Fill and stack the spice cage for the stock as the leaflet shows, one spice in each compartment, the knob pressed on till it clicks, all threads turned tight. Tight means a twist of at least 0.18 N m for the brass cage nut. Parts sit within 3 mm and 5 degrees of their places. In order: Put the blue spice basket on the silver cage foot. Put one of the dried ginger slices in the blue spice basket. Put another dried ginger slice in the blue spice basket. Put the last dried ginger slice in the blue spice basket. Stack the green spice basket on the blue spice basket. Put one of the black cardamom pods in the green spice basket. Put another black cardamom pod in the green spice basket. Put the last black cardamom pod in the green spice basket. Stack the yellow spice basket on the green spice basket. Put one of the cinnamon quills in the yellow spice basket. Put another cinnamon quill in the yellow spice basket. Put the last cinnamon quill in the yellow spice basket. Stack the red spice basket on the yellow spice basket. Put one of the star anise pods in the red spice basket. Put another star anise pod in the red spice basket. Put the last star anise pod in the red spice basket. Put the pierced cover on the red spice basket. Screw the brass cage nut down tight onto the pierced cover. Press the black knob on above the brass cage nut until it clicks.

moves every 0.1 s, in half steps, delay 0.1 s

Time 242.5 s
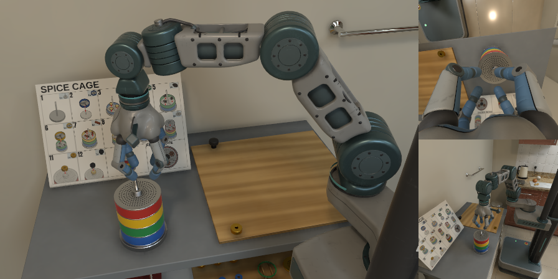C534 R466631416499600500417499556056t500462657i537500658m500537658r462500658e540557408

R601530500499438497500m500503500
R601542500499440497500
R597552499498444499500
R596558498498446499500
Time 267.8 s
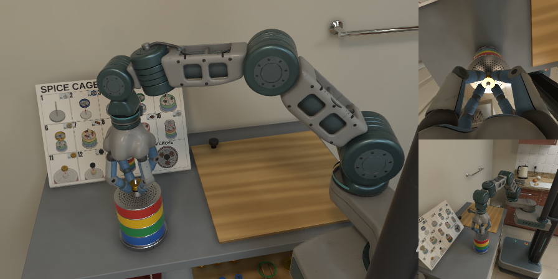C534 R456644417500600500551500414025t500479657i522500657m500523657r478500657e527568409

R500498500500610500500t500508497i489500495
R500498500501610498500
R500498500500610500500
R500498500500612500500
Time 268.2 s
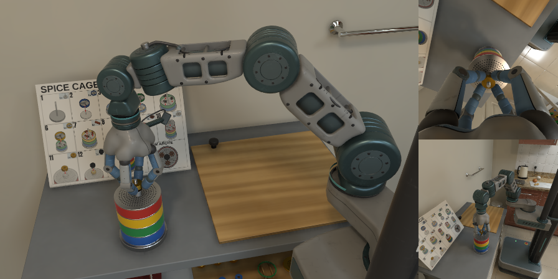C534 R456644417500600500472500404024t500479657i522500657m500522657r479500657e526566408

R500498500500612500500e498500499
R498498499500610500500
R500498500500610500500
R500498500500610500500
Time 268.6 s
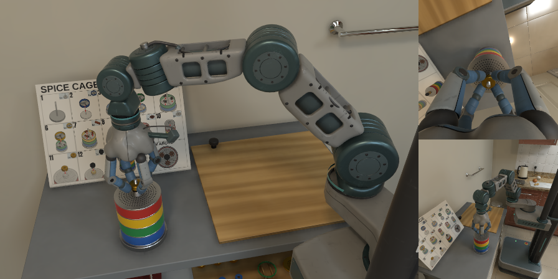C534 R456644417500600500415500447024t500479657i522500657m500522657r479500657e526566408

R498498499500610500500
R498498499500610500500
R499498502500612500500
R499498502500612500500e499500502
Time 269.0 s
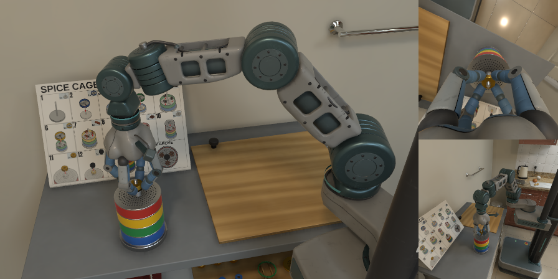C534 R456644417500600500406500535024t500479657i522500657m500522657r479500657e526564407

R499498502500610500500
R499498502499610502500
R499498502502612501500
R499498502502610501500
